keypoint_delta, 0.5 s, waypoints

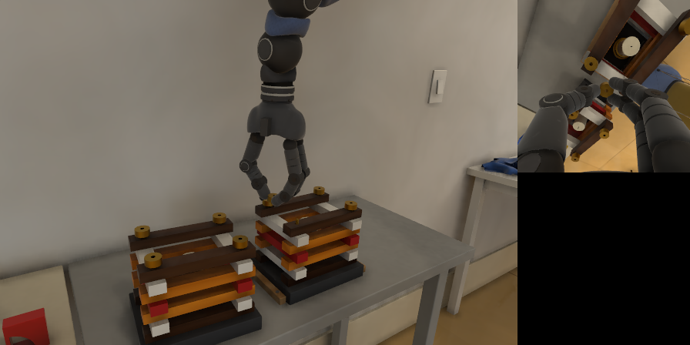R 32 254 663, -1 100 3, 89 2 -46, 11, tips 0 -16 175, 15 18 177, -15 17 177. Base. Camera 456, 1 31 95, 100 -2 0

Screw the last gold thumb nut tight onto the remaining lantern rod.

R522502493505500479489499517t500519491i500484493m500486494 B500500500
